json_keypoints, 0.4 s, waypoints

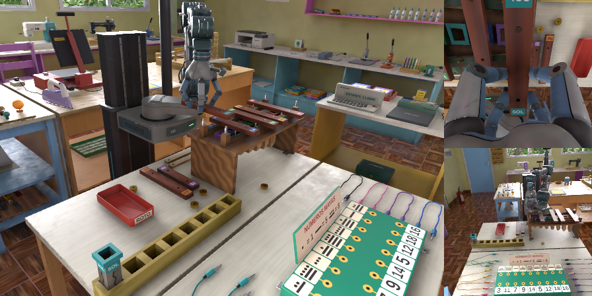R 365 -50 293, 0 -1 -100, -71 -71 1, 52, tips 0 -35 156, 36 0 157, 0 36 157, -35 0 156. Base. Camera 1100 -846 642, -56 71 -44, 77 63 5
{"arm": {"points": [365.2, -49.5, 412.5, 390.1, -24.9, 292.2, 339.3, -75.7, 292.8], "thumb": [0.0, -34.6, 156.0], "index": [36.3, 0.0, 156.7], "middle": [0.0, 36.1, 156.6], "ring": [-35.1, 0.0, 156.2]}, "base": [0.0, 0.0, 0.000]}

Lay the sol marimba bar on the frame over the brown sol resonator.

{"arm": {"points": [410.3, 67.1, 384.0, 430.7, 87.1, 264.0, 390.3, 47.0, 264.0], "thumb": [0.0, -8.7, 144.0], "index": [-5.7, 0.0, 132.7], "middle": [1.0, -4.9, 133.6], "ring": [4.5, 0.0, 133.9]}}
